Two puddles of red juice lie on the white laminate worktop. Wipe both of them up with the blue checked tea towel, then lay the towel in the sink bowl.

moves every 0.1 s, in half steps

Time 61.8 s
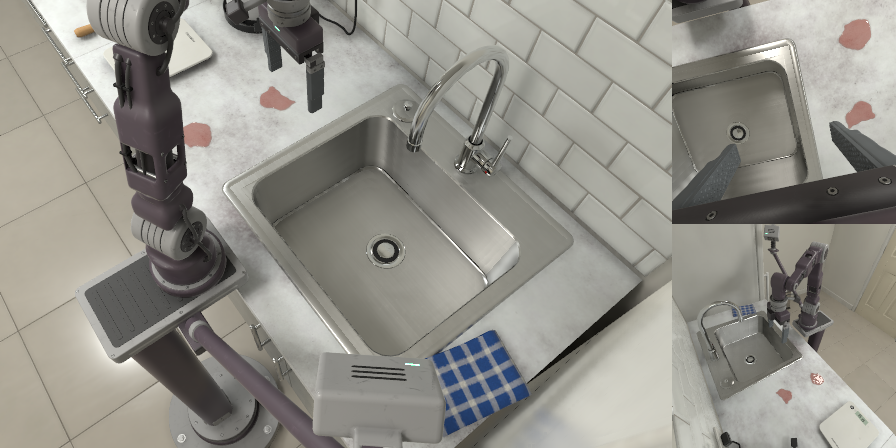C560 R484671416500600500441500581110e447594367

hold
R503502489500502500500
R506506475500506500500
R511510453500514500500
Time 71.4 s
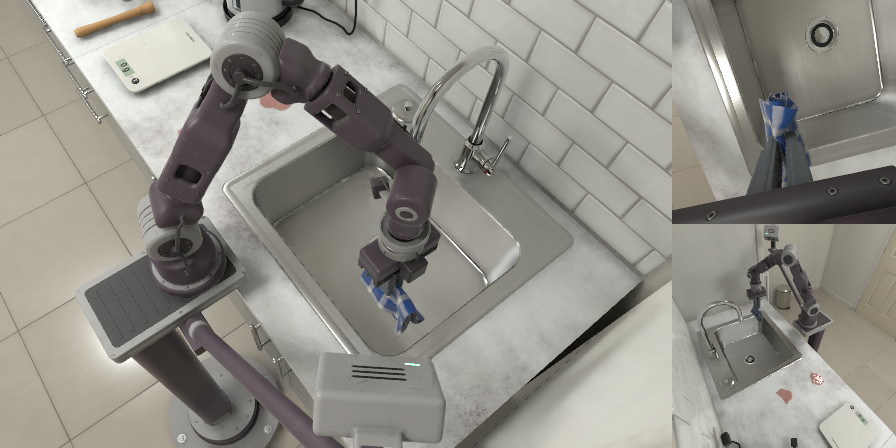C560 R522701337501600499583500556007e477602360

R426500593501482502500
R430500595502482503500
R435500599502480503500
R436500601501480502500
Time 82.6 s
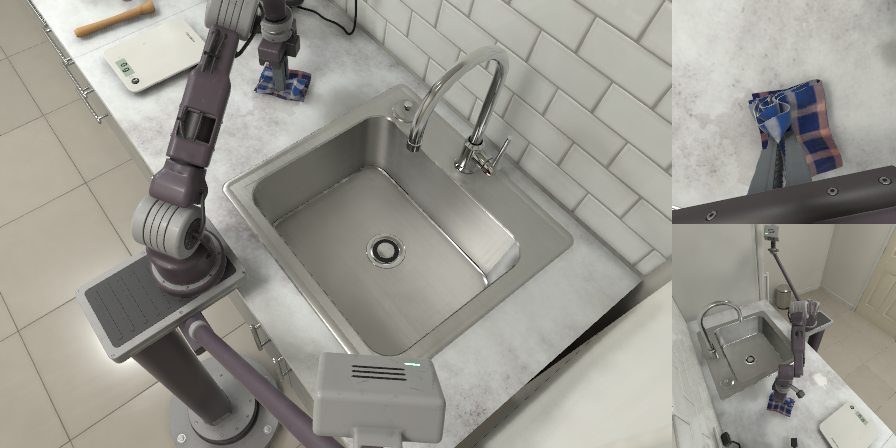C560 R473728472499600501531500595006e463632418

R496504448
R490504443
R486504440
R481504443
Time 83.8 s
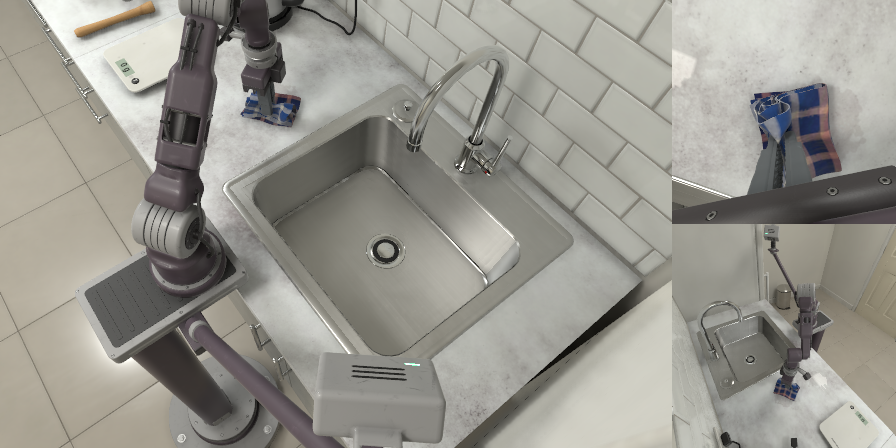C560 R466727454500600501531499595006e458618408

R503474493
R505450490
R508428486
R517416471
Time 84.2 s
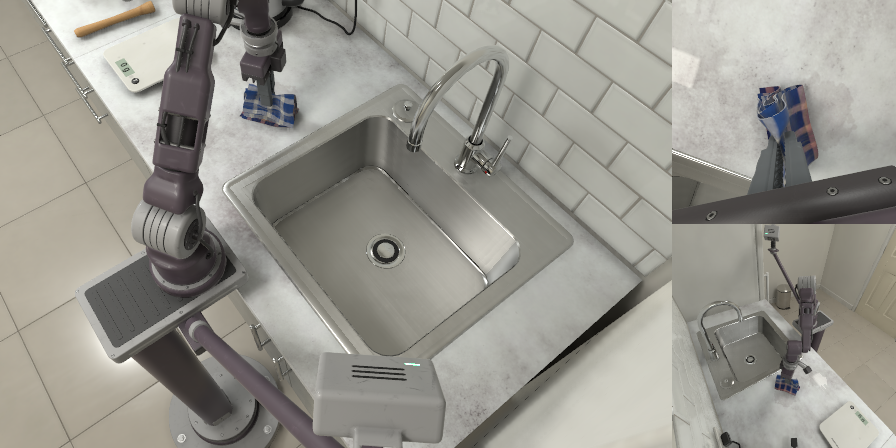C560 R467716452500600501531500595006e458613403

R528414450
R537434427
R547458409
R553480399
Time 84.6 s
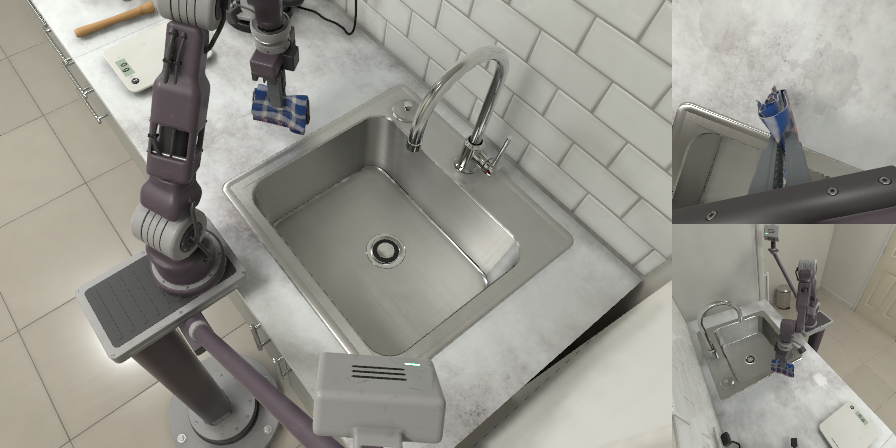C560 R475704436499600501531499595006e458603388

R553494396
R554500394
R553500396
R555502395497500499500
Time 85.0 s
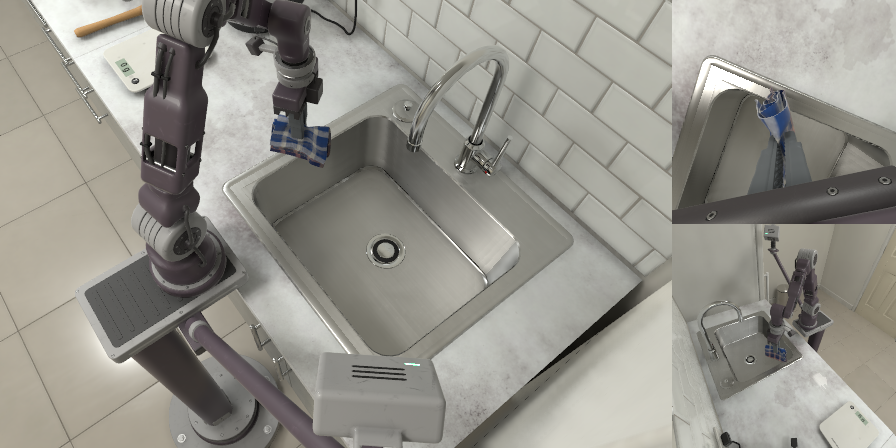C560 R486703415499600501531499595006e459598376

R553508396
R551526400
R546548408
R537576427e554520504
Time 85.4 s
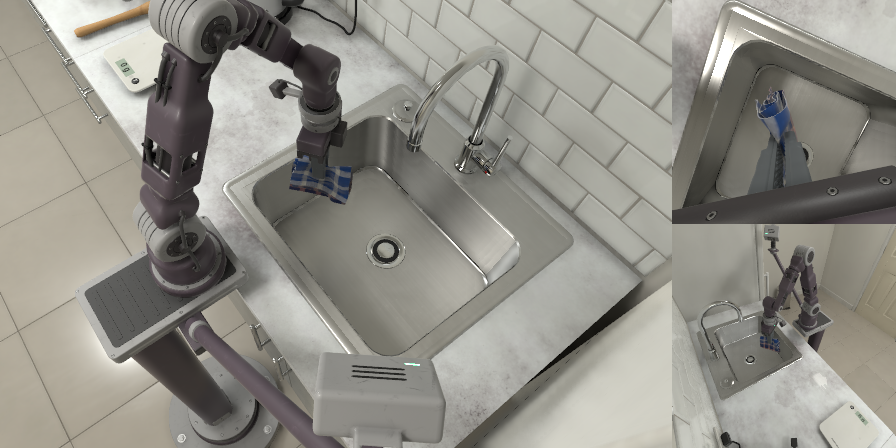C560 R496710396499600501531500595006e462597369

R526594451
R514608473497498499500
R506614487
R500616496
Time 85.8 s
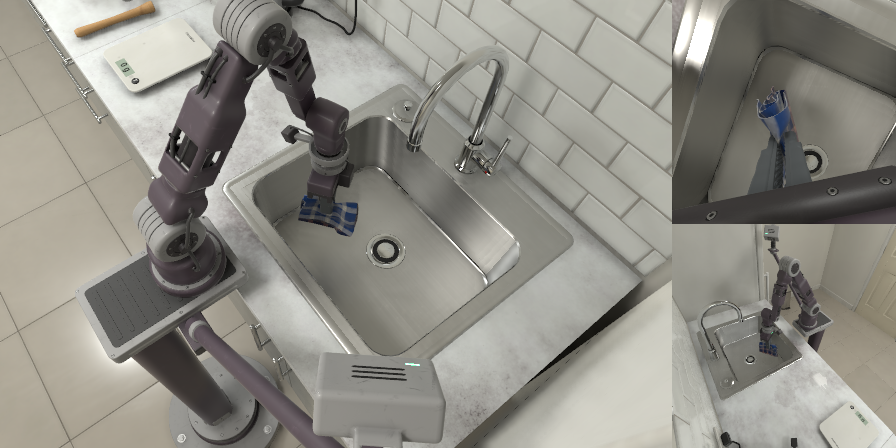C560 R499732391499600499530501595006e476606378

R499616498
R500614500
R502610499
R500598500
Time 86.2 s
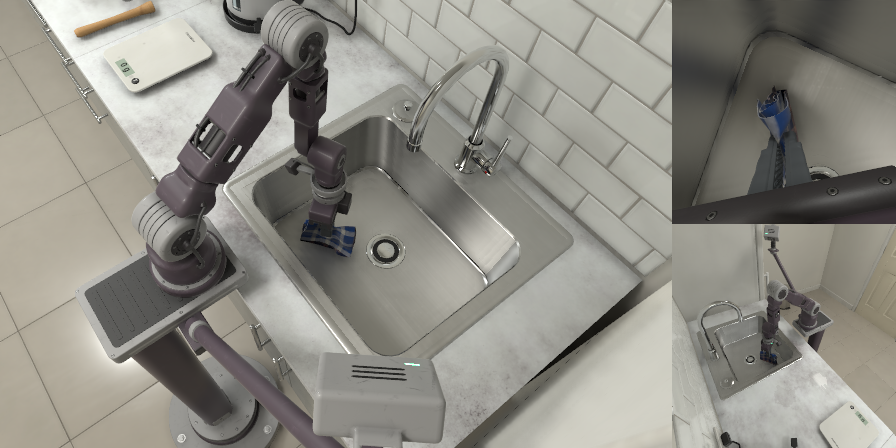C560 R499756390499600499530501595006e487625396

R500582500
R500560500
R500540500
R500520500
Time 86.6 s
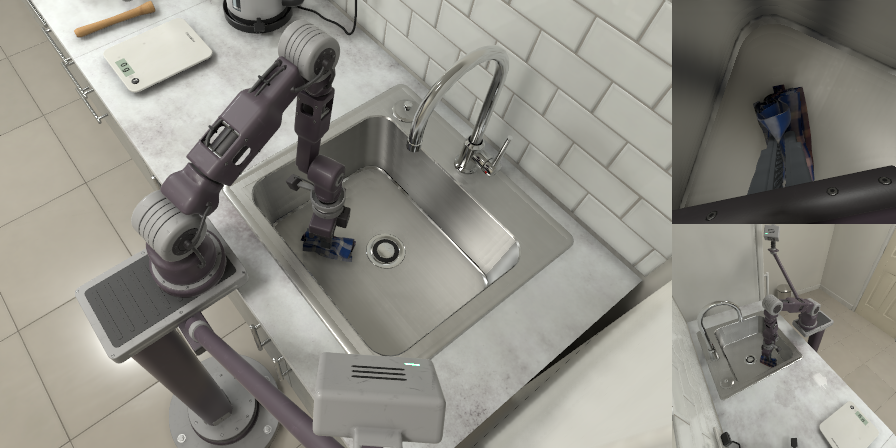C560 R498767390499600499530501595006e492639404

hold
R500502500
hold
hold
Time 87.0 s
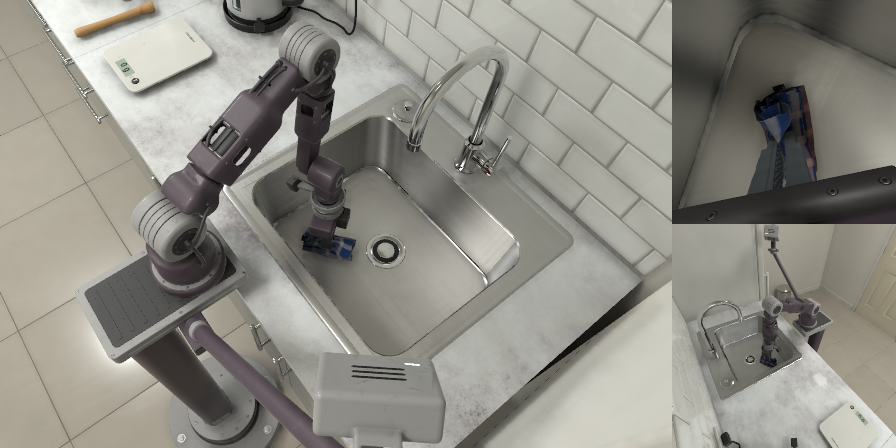C560 R498767390499600499530501595006e492640404

R500502500500500500540
R500502500500500500540
R500500500500500500540
R500500500500500500540
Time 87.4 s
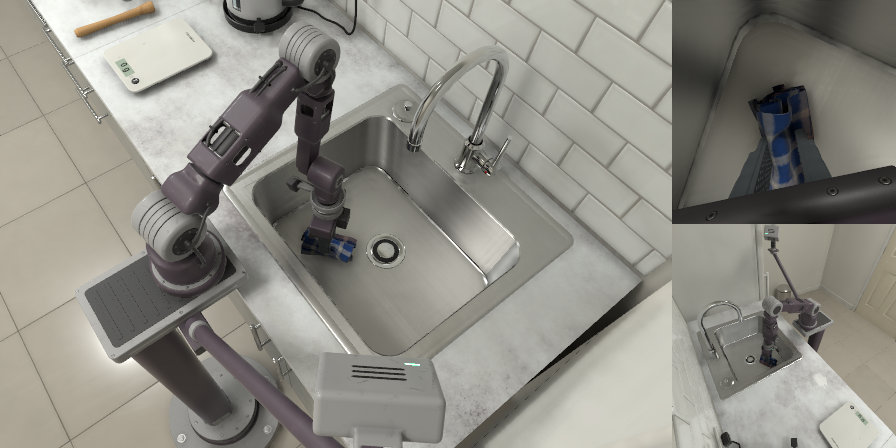C560 R499768390500600499530501595040e492640404

R500500500500500500540
hold
hold
hold
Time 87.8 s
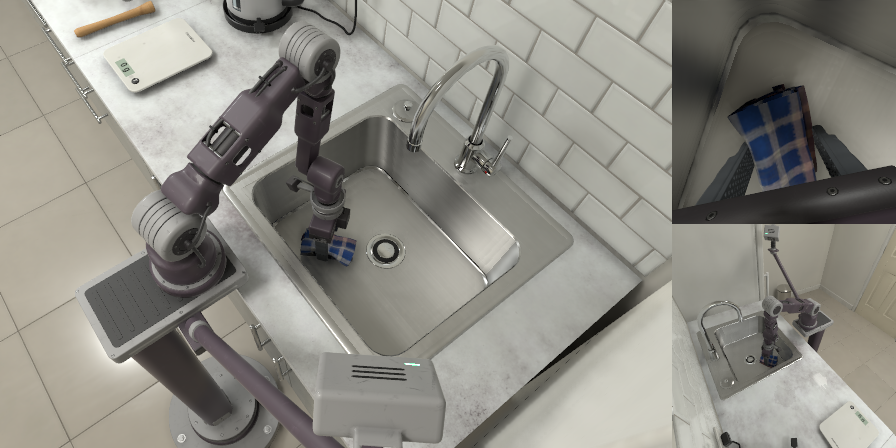C560 R498768390500600499530501595069e492640404

R500498500
R500484500
R500466500
R500440500
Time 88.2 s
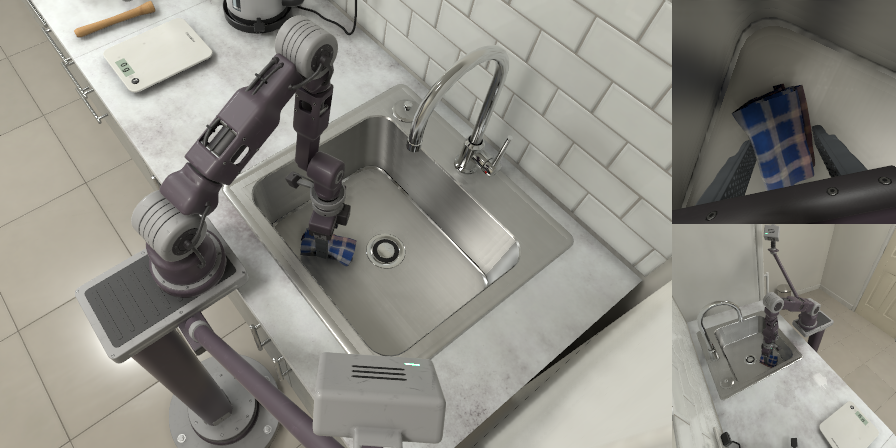C560 R499763390500600499530501595069e491637403

R498420501
R498404501
R500394500
R499390498
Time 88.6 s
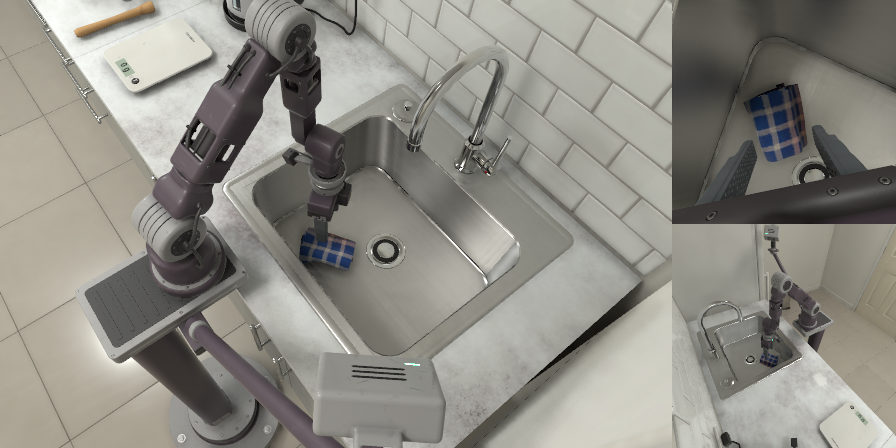C560 R499742390500600500530500595069e483618392

R496390498e446412406
R489390493
R485394488
R479402485
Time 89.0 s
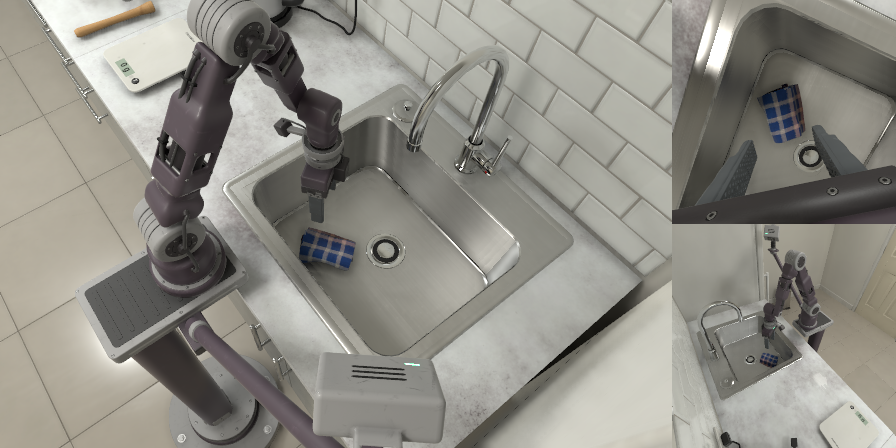C560 R496720389500600499530500595069e471601373

R476416484
R480438487
R485458491
R492480495
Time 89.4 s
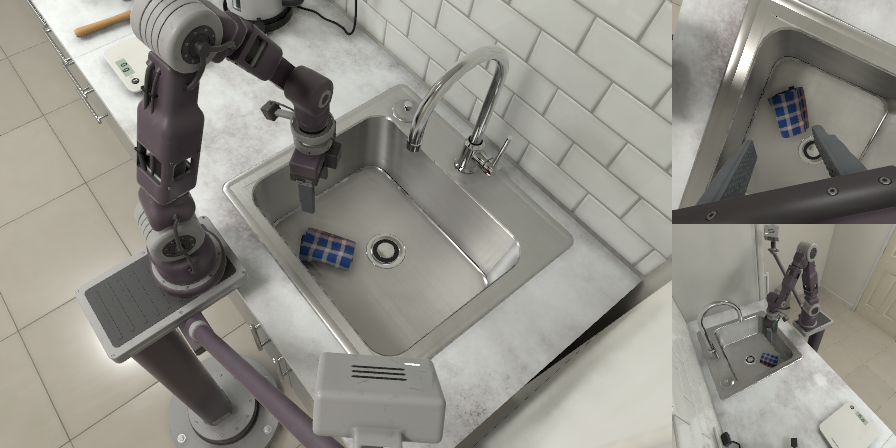C560 R492708386500600499530500595069e459595363

hold
hold
hold
hold
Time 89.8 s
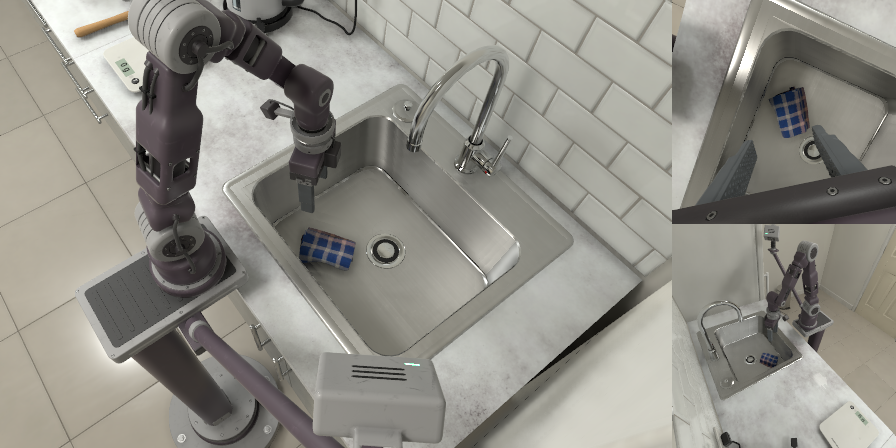C560 R492708386500600499530501595069e458595363

hold
hold
hold
hold
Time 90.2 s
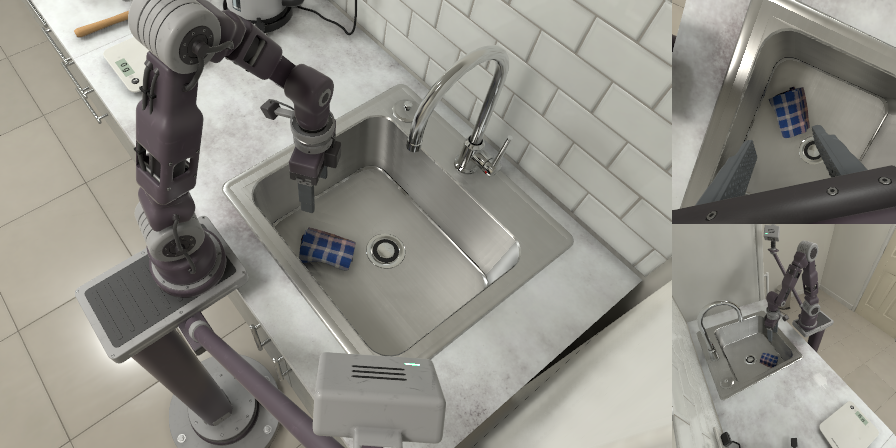C560 R492708386500600499530501595069e458595363

hold
hold
hold
hold
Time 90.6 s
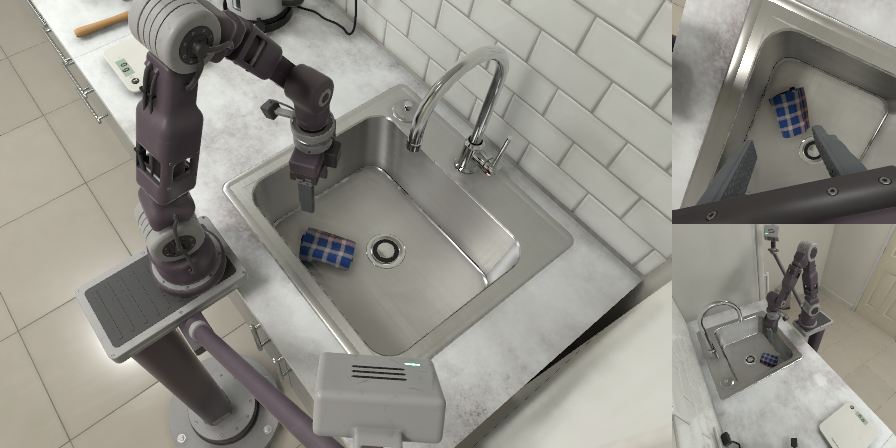C560 R492708386500600499530501595069e458595363

hold
hold
hold
hold
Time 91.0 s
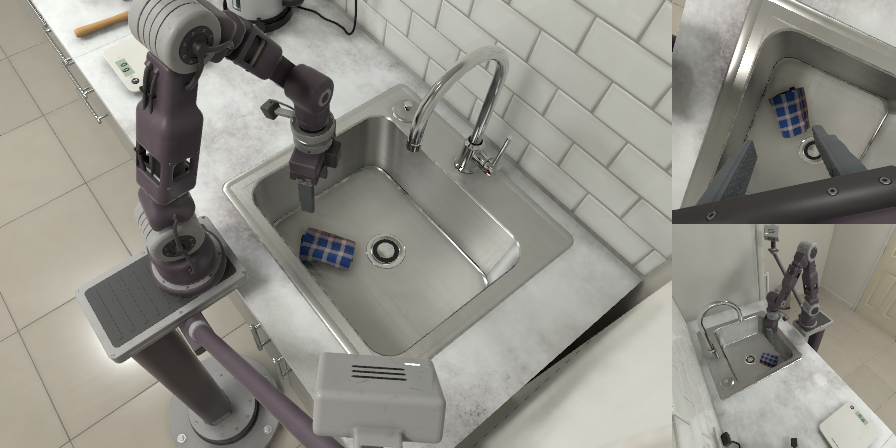C560 R492708386500600499530501595069e458595363

done
